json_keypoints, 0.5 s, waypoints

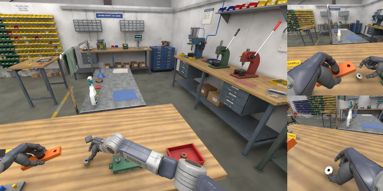R 613 167 65, -6 60 -79, 100 10 0, 29, tips 15 16 124, 15 77 126, 6 43 74, -10 40 66, -21 39 59. L 560 335 163, 25 -56 -79, -96 -23 -14, 34, tips 14 -22 124, 21 -71 126, 5 -70 125, -13 -70 122, -28 -69 109. Base. Camera 125 -16 654, 86 -18 -48, -21 -98 0
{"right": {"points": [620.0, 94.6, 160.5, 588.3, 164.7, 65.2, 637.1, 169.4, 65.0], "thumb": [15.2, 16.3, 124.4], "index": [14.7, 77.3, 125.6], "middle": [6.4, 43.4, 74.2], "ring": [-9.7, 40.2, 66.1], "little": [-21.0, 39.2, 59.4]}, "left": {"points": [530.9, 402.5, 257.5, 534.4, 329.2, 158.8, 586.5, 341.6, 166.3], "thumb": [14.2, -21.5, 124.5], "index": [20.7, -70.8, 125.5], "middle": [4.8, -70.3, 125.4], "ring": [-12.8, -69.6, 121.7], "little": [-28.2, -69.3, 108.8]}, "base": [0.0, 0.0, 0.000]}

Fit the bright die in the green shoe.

{"right": {"points": [615.2, 113.2, 135.7, 586.0, 183.6, 40.4, 629.8, 187.7, 40.2], "thumb": [15.3, 18.9, 124.4], "index": [14.8, 74.7, 125.6], "middle": [5.4, 43.4, 74.2], "ring": [-10.6, 40.2, 66.1], "little": [-20.8, 39.5, 59.1]}, "left": {"points": [530.2, 402.7, 259.9, 541.0, 331.2, 162.2, 578.8, 340.2, 167.7], "thumb": [18.2, -60.5, 109.5], "index": [20.3, -49.8, 118.9], "middle": [5.2, -60.1, 122.3], "ring": [-12.4, -64.7, 120.5], "little": [-27.4, -67.3, 109.2]}, "base": [-0.1, -0.1, 0.000]}
